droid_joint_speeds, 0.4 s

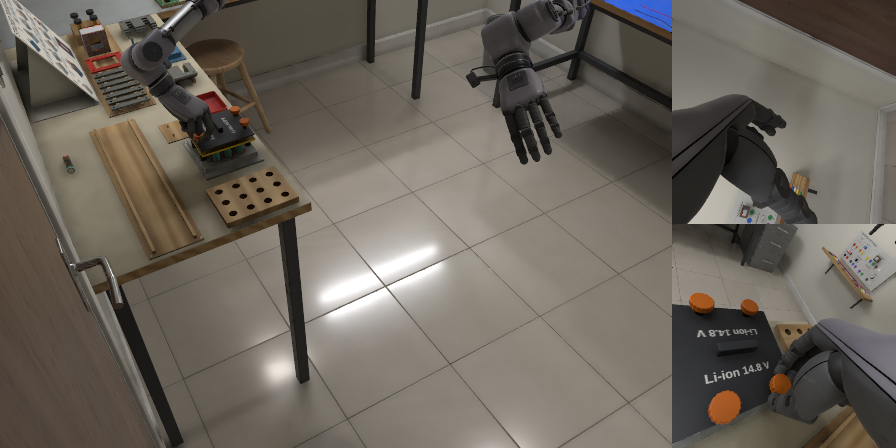R joints 10 32 59 68 -87 -113, 351 -448 900, -1 -1 -100, -2 100 -1, 19, tips 15 29 124, 22 64 125, 5 63 125, -11 40 65, -27 38 58. L joints -10 20 122 159 57 -169, 481 332 1119, 34 53 -78, -92 2 -39, 96, tips 15 12 123, 26 -105 124, 5 -106 125, -16 -106 122, -40 -102 103. Torso joints 699. Base. Camera 1427 305 1778, -68 -25 -69, -32 95 -2

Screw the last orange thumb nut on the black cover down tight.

[-0.88, 0.18, 0.93, 0.10, 1.56, 2.08, 0.95, 0.000, 0.000, 0.000, 0.000, -0.005, 0.001, 0.000, -0.005, 0.001, 0.000, 0.000, -0.006, 0.000, 0.000, -0.004, 0.00, 0.00, 0.00, 0.00, 0.00, 0.00, 0.00, 0.000, 0.000, 0.000, 0.000, 0.000, 0.000, 0.000, 0.000, 0.000, 0.000, 0.000, 0.000, 0.000, 0.000, 0.000, 0.000, 0.000, 0.000, 0.000]
